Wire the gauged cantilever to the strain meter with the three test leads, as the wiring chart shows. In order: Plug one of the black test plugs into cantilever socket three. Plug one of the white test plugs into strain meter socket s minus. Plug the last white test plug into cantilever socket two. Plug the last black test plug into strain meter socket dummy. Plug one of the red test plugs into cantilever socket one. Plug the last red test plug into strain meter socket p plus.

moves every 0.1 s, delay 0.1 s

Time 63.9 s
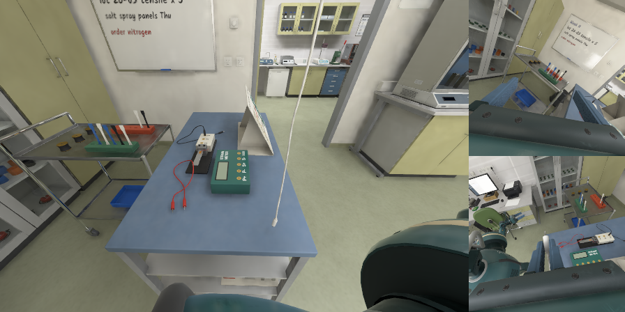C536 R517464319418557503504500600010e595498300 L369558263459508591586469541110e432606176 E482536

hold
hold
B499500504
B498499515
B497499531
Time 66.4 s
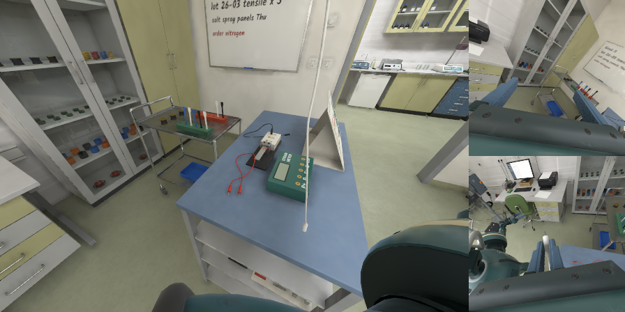C536 R517464319418557503504500600010e595498300 L370558263459508591586469541110e432606176 E482536

hold
hold
hold
hold
hold
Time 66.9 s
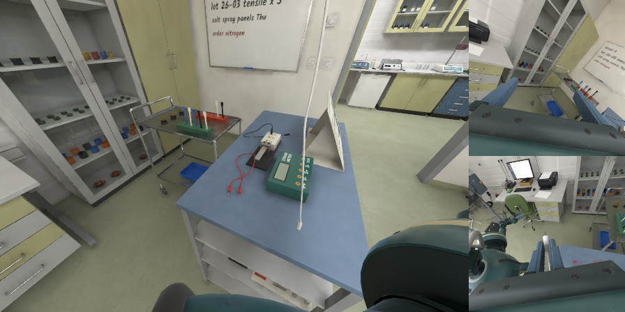C536 R517464319418557503504500600010e595498300 L369558263459508591586469541110e432606176 E482536

hold
hold
hold
hold
hold
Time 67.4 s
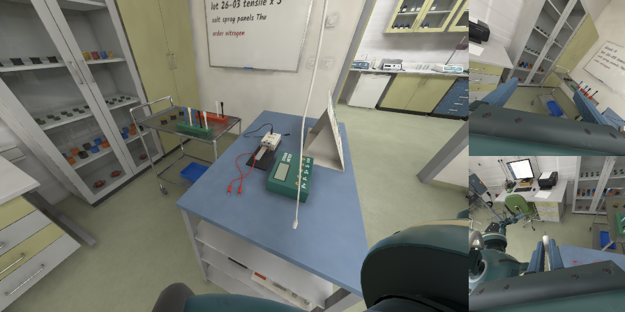C536 R517464319418557503504500600010e595498300 L370558263459508591586469541110e432606176 E482536

hold
hold
hold
hold
hold
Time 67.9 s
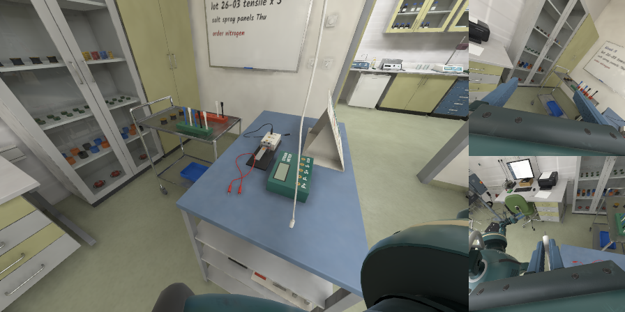C536 R517464319418557503504500600010e595498300 L370558263459508591586469541110e432606176 E482536

hold
hold
hold
R500504501
R501510503
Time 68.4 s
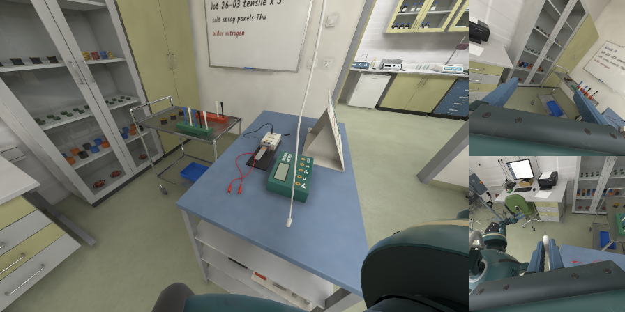C536 R517464319418557503504500600010e595498300 L370558263459508591586469541110e432606176 E482536

R502516505
R502521506
R502526507
R502531510500499499500e517515495
R501536514502498497500e516512493
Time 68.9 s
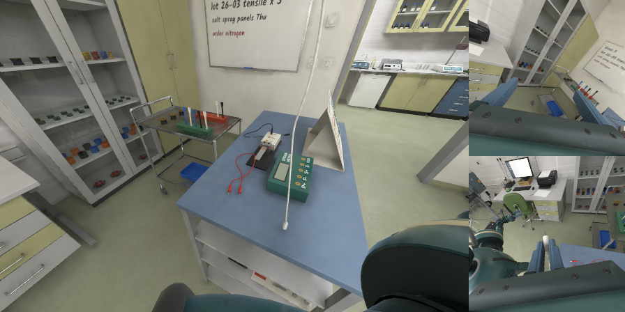C536 R518473321418557503504500600010e600504300 L370558263459508591586469541110e432606176 E482536

R499540517504496494500e510510497
R498541520506494490500e502504501
R497540523508492487500e495499504
R498538524509491485500e490496506
R499535524509491485500e489494506
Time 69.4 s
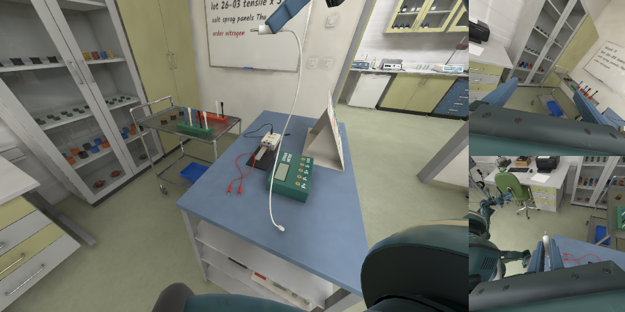C536 R517494331426568502495492600010e604508299 L370558263459508591586469541110e432606176 E482536

R503533524510491485500e490494505
R506533523510491485500e491494504
R510532523509491485500e493495502
R513531523509491485500
R517530522510491485500
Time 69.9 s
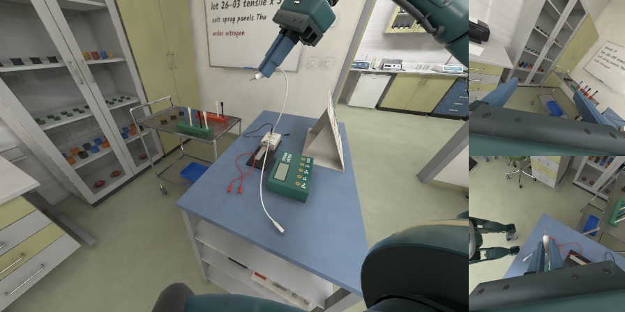C536 R519512343447585504474480594010e599505302 L370558263459508591586469541110e432606176 E482536

R519530522510491485500e499498499
R522529521510491485500
R524528519510491485500
R525528518509491485500
R526527517509491485500
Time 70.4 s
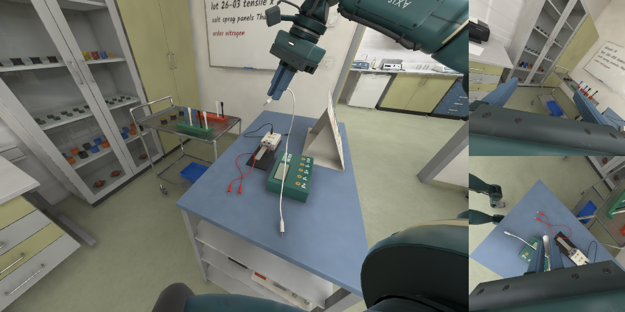C536 R530527355471595513452474584010e599505302 L370558263459508591586469541110e432606176 E482536

R526526516509491486500
R526526514510491486500
R525527513510491485500
R525527512509491485500
R524527511509490485500e511513497
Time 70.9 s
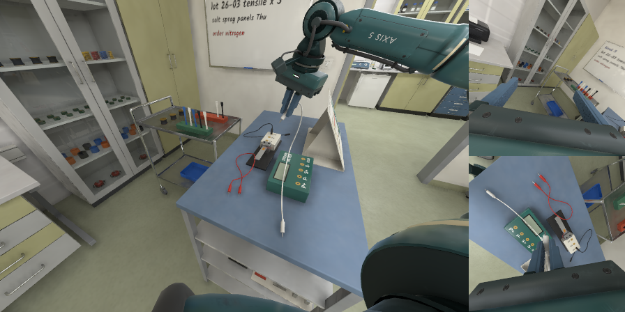C536 R544542363494596527432477570010e602508301 L369558263459508591586469541110e432606176 E482536

R524528509510490485500e512511495
R524529508510491486500e512506492
R525529508509491486500
R526532507509491485500
R527534507509491486500
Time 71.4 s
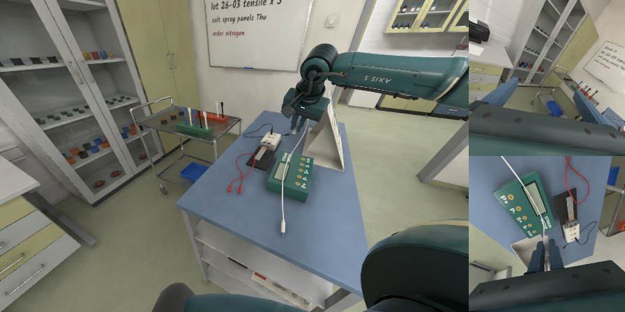C536 R557557368514589543416487553010e609513298 L370558263459507591586469541110e432606176 E482536

R529538508508492488500
R531541508507494490500e514516490
R528540507504496494500e510512492
R521535506502498497500e506506495
R513529503
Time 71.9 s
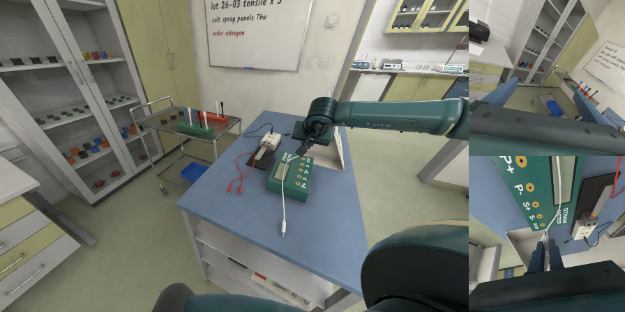C536 R572577373525579557409499541010e615521293 L369558263459508591586469541110e432606176 E482536

R506523501
R502517500
R500511500e497498503
R500507500e497495502
R500503500e498495501
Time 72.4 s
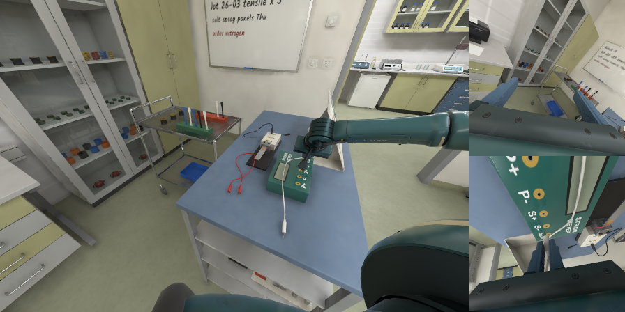C536 R576589374525578557409500541010e615522294 L369558263459508591586469541110e432606176 E482536

Re498496501
hold
hold
hold
hold
R501501505
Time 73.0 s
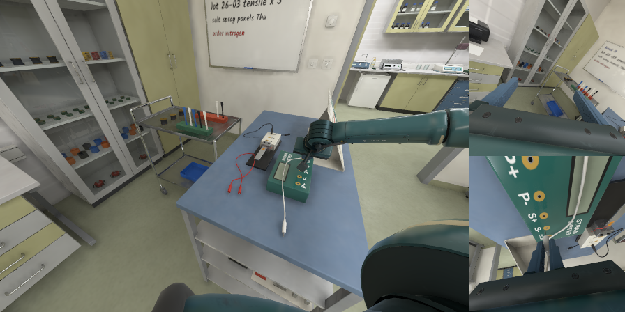C536 R576590374525578557409500541010e614521294 L370558263459508591586469541110e432606176 E482536

R501502509
R501503509
R501503506500500499500
R500503503
R500502502
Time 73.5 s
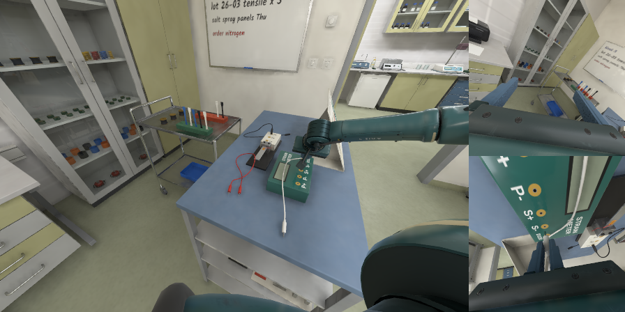C536 R577591377526578557409500541010e613520297 L369558263459508591586469541110e432606176 E482536

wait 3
R500500500
hold
hold
R500502500
R500504500
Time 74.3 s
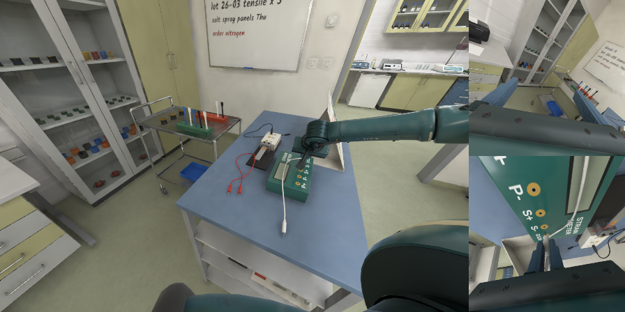C536 R577591377526578557409501541010e612520297 L370558263459508591586469541110e432606176 E482536

R500506500
R500507500
R500507500e496496503
R500506500e495494503
R500506500e496497503
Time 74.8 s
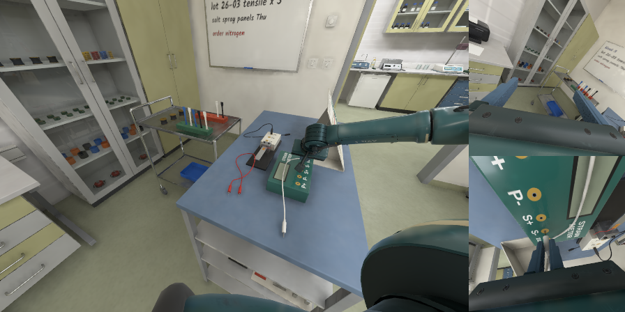C536 R577594378526578557409501541010e611520298 L369558263459508591586469541110e432606176 E482536

R500508500
hold
hold
hold
R500507500500500500500
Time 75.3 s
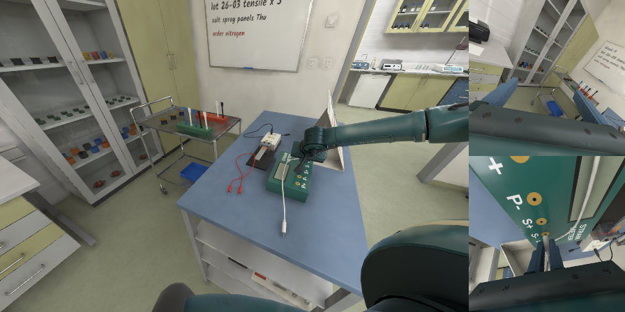C536 R576596378526577558409501541010e610519299 L370558263459507591586469541110e432606176 E482536

R500511500
R500514500500500500500
R500516499e496500504
R500516499499500501500e495497504
R501515499e495498504
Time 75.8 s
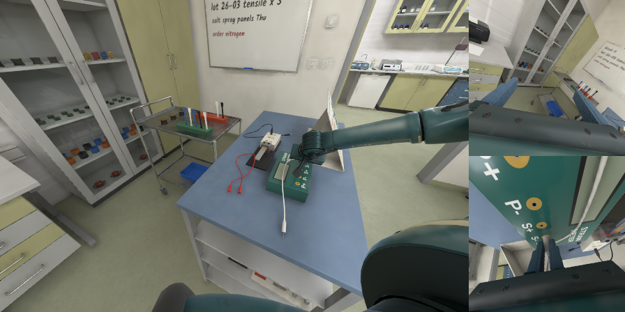C536 R576598378528575560409501541011e609519301 L370558263459507591586468541110e432606177 E482536

Re497501503
R501514500
R501510500496499502500
R500506500
R500505499496500502500
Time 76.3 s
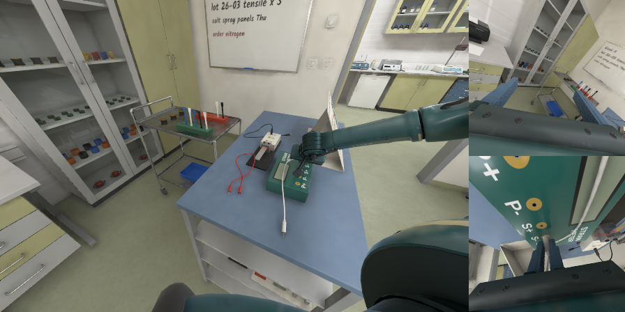C536 R576597378527575560409500541011e608518301 L370558263459507591586468541110e432606176 E482536

hold
hold
R500502500
R500500500
R500499500
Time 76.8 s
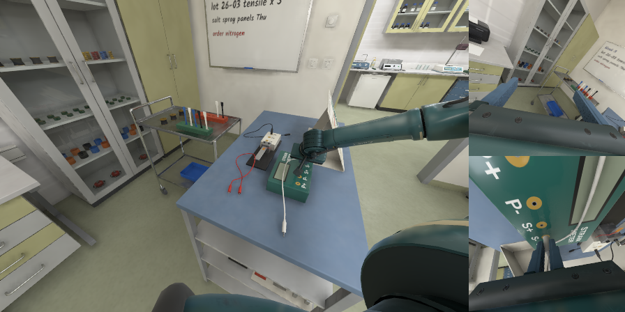C536 R576597378527577558409500541011e608517300 L370558263459507591586469541110e432606176 E482536

hold
hold
R500499500500500500518
hold
hold
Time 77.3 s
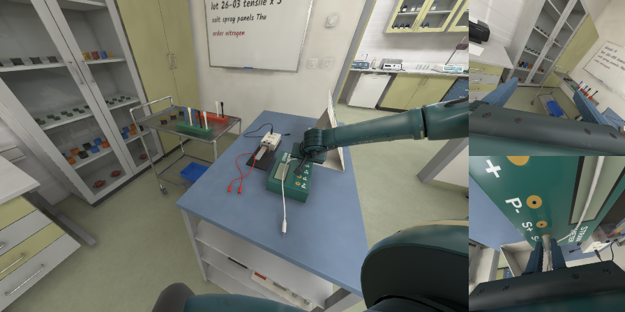C536 R576597378526577558409500541020e608517300 L370558263459507591586469541110e432606176 E482536

hold
R498495496 L501501507499501500500
R495486489 L504502519497503501500
R492475483 L506503533495506502460
R491466479 L509504544493507502460
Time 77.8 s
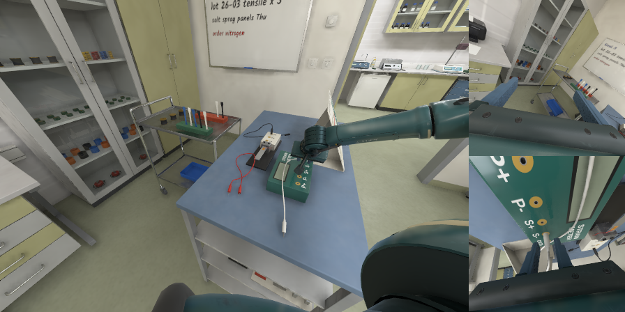C536 R575593374526577558409500541029e609516298 L371559268462510592587471539109e429606177 E482536

R491459479500501500500 L510504549493507502460
R492456482500502500500 L510504551493507502460
R493457486 L510504551494506502460
R495462489e504491489 L510504551494506502460
R497470492500500499503e503495492 L511504551494506502463
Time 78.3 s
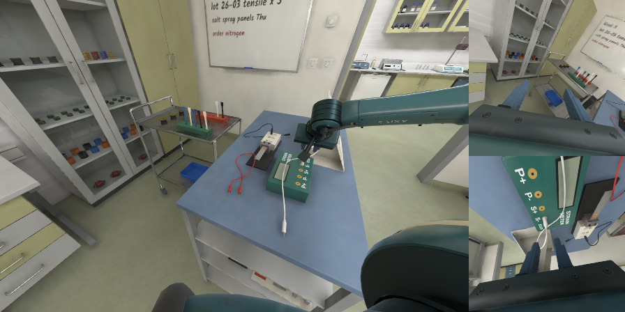C536 R571571365527577558409500542029e614510290 L376561294473520594593478531064e410604191 E482536

R497478495500499499500 L511504551494506501500
R498485497499499500500 L510504551494506501500
R499490498499499500500 L510504551494507502500
R500495499 L510504548494507502500
L509503541494507502500
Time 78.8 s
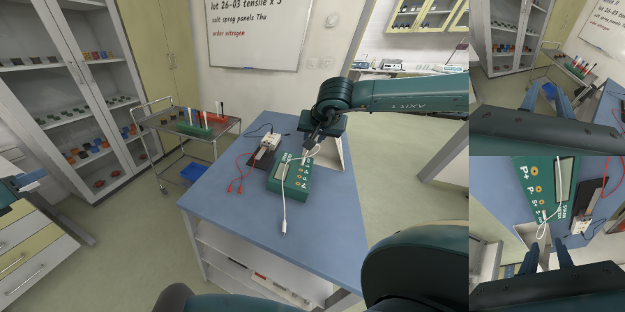C536 R570562362526578557409501541032e615508287 L381563321482530594596485523032e396598212 E482536

L507503533495506501500
L506502524497504501500
L504501516498503501500
L503500510
L501501505
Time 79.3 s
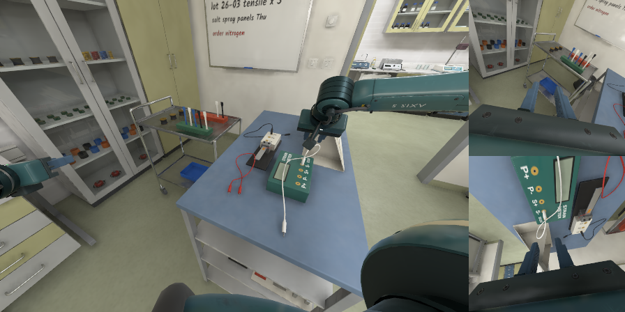C536 R570562362526578557409501541032e615508286 L384564335489536593598489516032e392593226 E482536

L501500502
hold
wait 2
R500498500 L500498500
R500491500e501492500 L500491500e500491500
R500482500e501483500 L500483500e500482500
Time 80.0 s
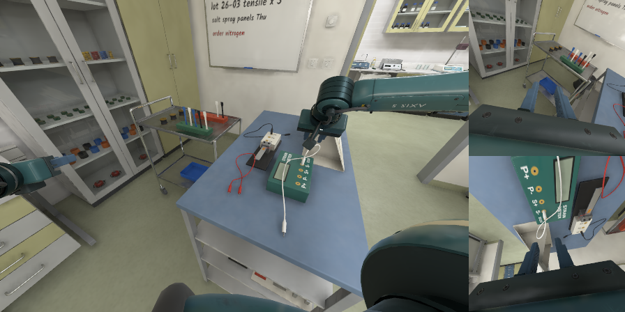C536 R570562362526578557409501541032e615508286 L384564336489536593598488516032e392593227 E482536

R500476500e500478500 L500476500e500477501
R500475500e500477499 L500475500e499477502
R500476500e500478499 L500476500e499477502
R500480500e500479500 L500481500e500480499
R500488500e501484501 L500488500e502484497
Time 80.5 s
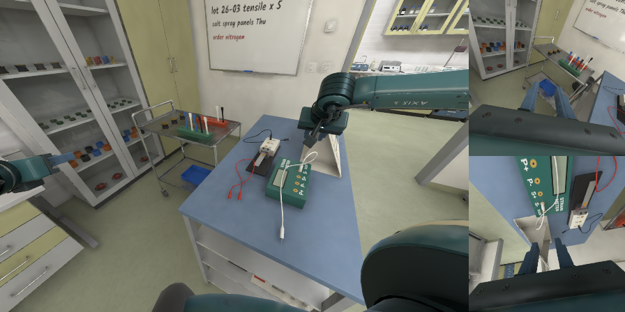C536 R570560362526578557409500541032e615507286 L384563336489536593598488516032e392592228 E482536

Re500492501
hold
hold
hold
hold
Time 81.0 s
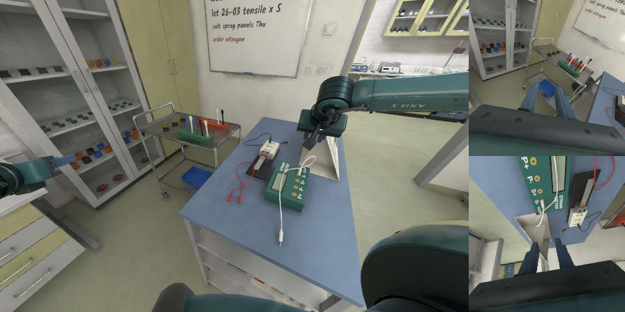C536 R570562362526578557409501541032e615508286 L384564336489536593598488516032e392593227 E482536

B501501498
B503505493
B506511485
B510516477
B513521470
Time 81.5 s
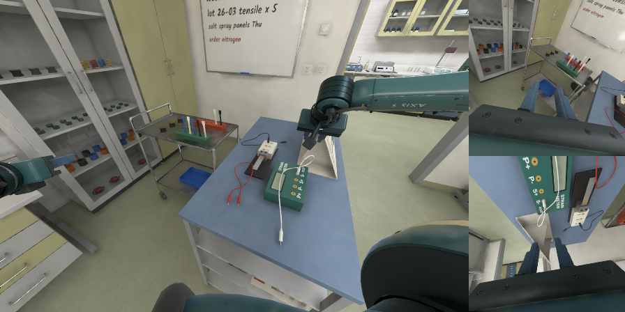C536 R570562362526578557409500541032e615508287 L384564336489536593598489516032e393593226 E482536

B516525464
B518529458
B521532453
B522534450
B523536448
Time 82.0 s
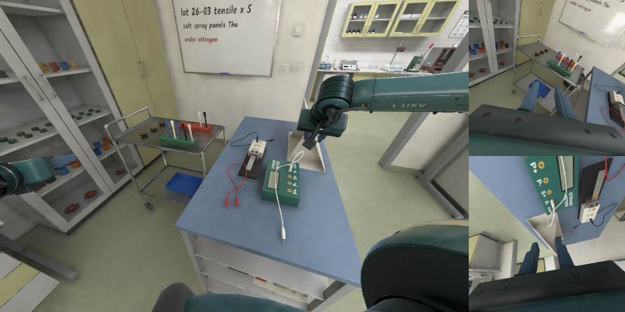C536 R570561362526578557409500541032e616508288 L384564336489536593598489516032e394593225 E482536

B523536448
B523535448
B522534450
B521532453
B519530457
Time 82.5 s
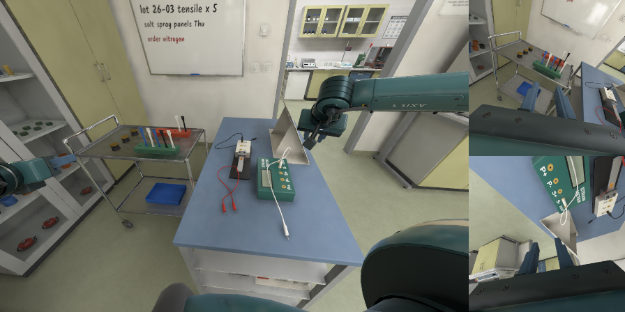C536 R570562362526578557409500541032e616508288 L384564336489536593598489516032e394593225 E482536

B517526462
B514522468
B510517475
B507512483
B504506491
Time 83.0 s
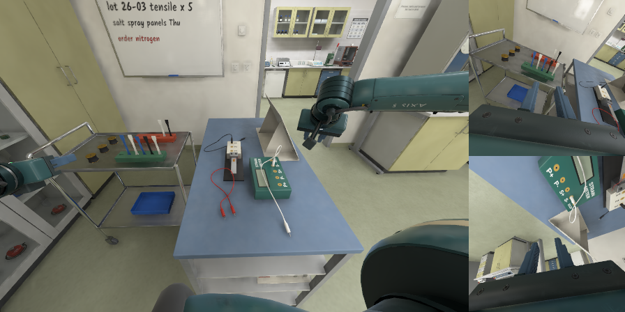C536 R570561362526578557409501541032e615508287 L384564336489536593598488516032e393593226 E482536

B501502496
B499501497
B499503495
B499506492
L499501500 B499508488
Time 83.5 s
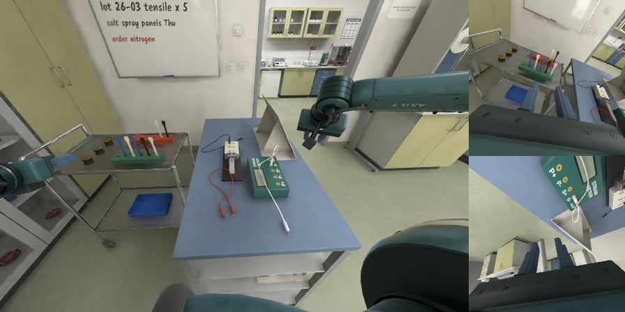C536 R570561362526578557409500541032e615508287 L384564336489536593598489516032e392593227 E482536

B499509485
B498511483
B498513480
B497515477
B497516474
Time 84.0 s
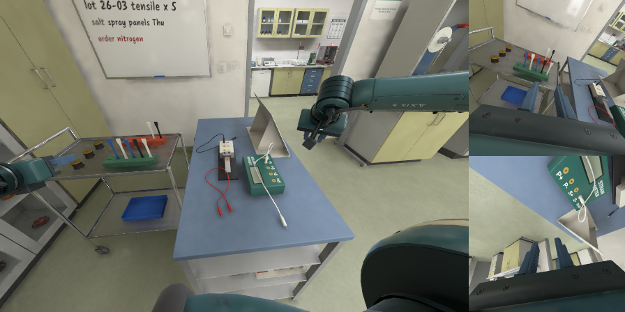C536 R570561362526578557409501541032e615508288 L384564336489536593598488516032e393593226 E482536

B497518471
B497519468
B497521466
B497523464
B496524461
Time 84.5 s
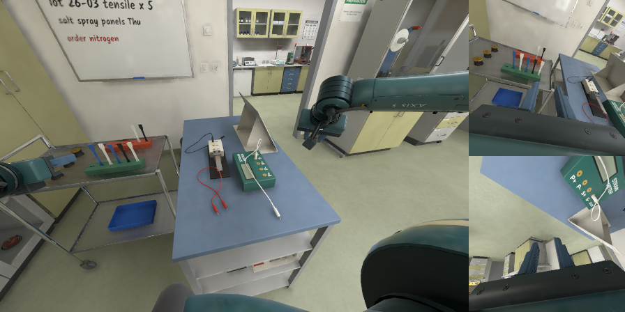C536 R570562362526578557409500541032e615508288 L384564336489536593598489516032e393593226 E482536

B496526458
B496527456
B496529454
B496530452
B495531450
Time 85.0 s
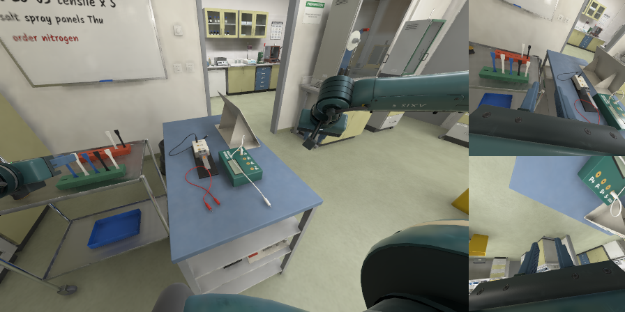C536 R570562362526578557409500541032e615508289 L384564336489536593598489516032e394593226 E482536

B495532448
B495534446
B495535444
B495536442
B495537441
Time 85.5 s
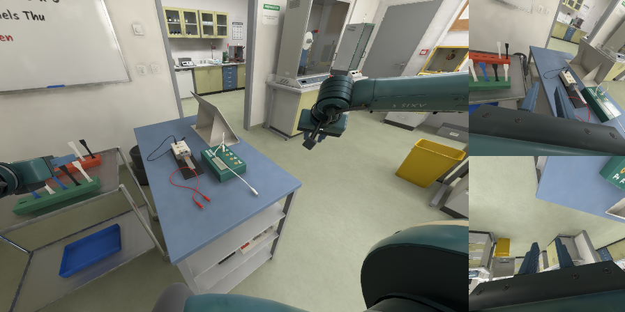C536 R570561362526578557409500541032e615508290 L384564336489536593598488516032e394593226 E482536

B495538440
B495538438
B495539437
B495540436
B495541435
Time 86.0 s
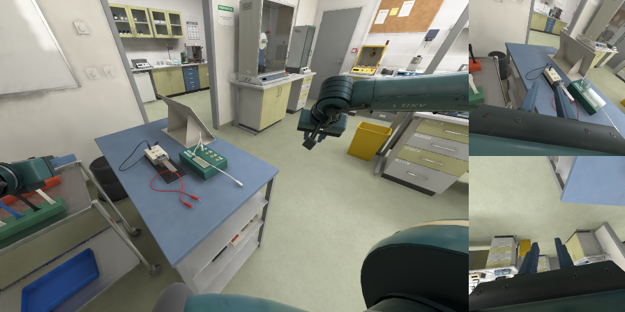C536 R570562362526578557409500541032e615508290 L384564336489536593598489516032e394593225 E482536

B495541434
B495541434
B495542433
B494542433
B494542432
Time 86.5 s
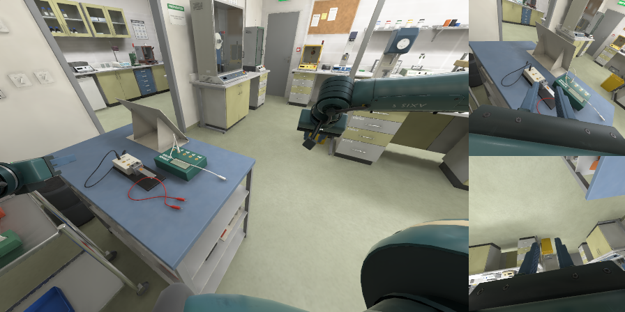C536 R570562362526578557409500541032e615508290 L384564336489536593598489516032e394593225 E482536

B495542432
B495542432
R499501501500500500500 B495542433
B494542433
R500500500 B494542433
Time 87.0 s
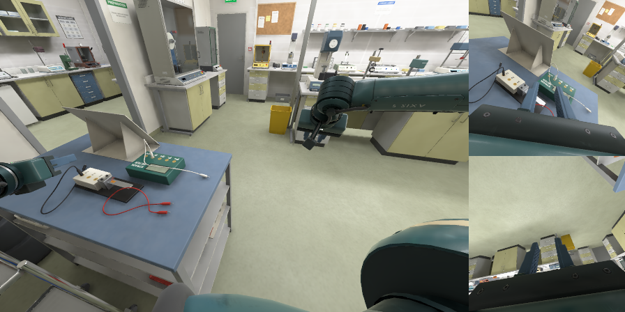C536 R570562362526578557409500541032e615508290 L384564336489536593598489516032e394593225 E482536

B495542433
B495541434
B495541434
B495540435
B495540437
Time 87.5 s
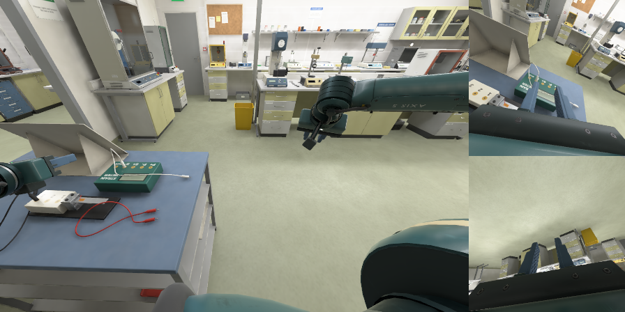C536 R570562362526578557409500541032e615508290 L384564336489536593598489516032e394593225 E482536

B495539438
B495538439
B495537440
B495536442
B495535444
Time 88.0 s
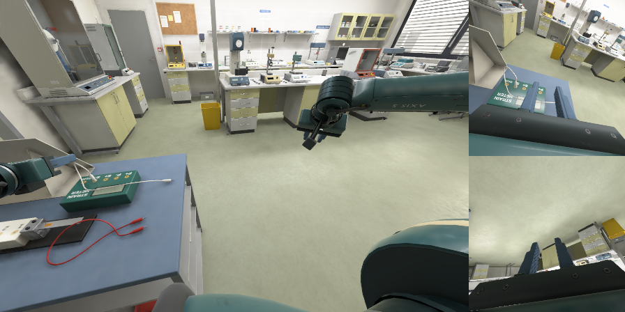C536 R570562362526578557409500541032e615508290 L384564336489536593598489516032e394593226 E482536

B495534446
B495533447
B495531449
B496530451
B496529453
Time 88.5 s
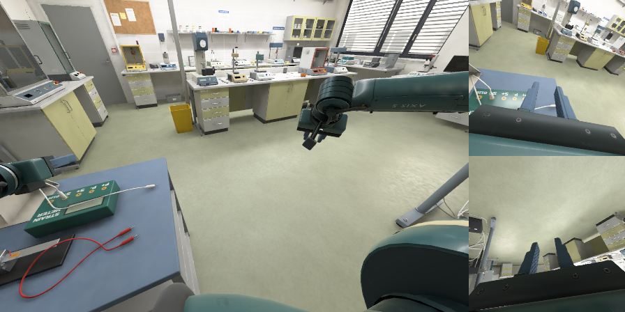C536 R570561362526578557409500541032e615508289 L384564336489536593598488516032e394593226 E482536

B496528455
B496526458
B496525460
B496523462
B496522465
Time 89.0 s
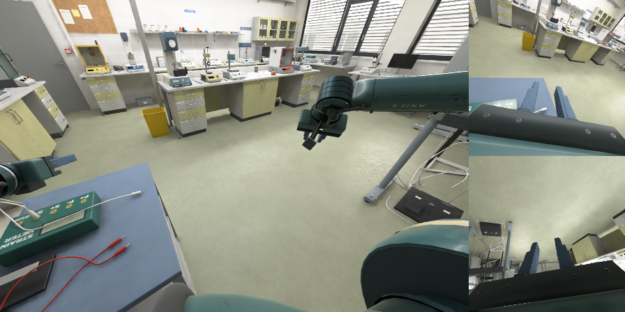C536 R570562362526578557409500541032e615508289 L384564336489536593598489516032e393593226 E482536

B497520468
B497519471
B497517473
B498515476
B498513478
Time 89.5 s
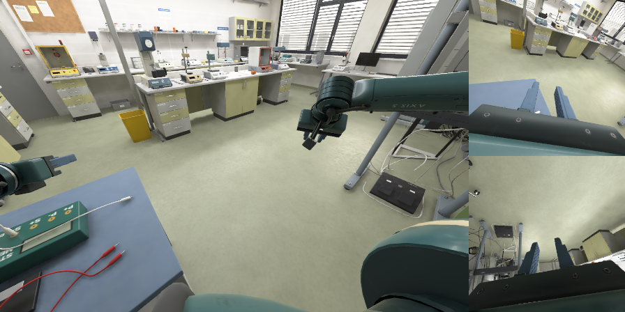C536 R570562362526578557409500541032e615508288 L384564336489536593598488516032e393593226 E482536

B498511481
B498509484
B499508488
B499506491
B499504493
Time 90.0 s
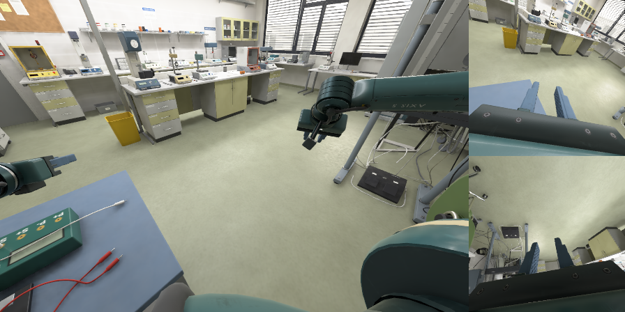C536 R570562362526578557409500541032e615508287 L384564336489536593598489516032e393593227 E482536

hold
B500501499
hold
hold
hold
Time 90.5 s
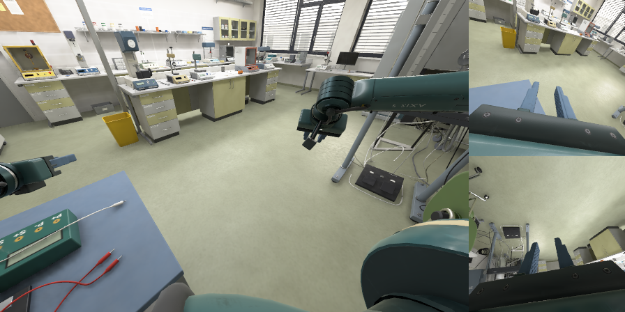C536 R570562362526578557409500541032e615508286 L384564336489536593598488516032e392593227 E482536

hold
E506500
E526501
E557503
E591506
E620508
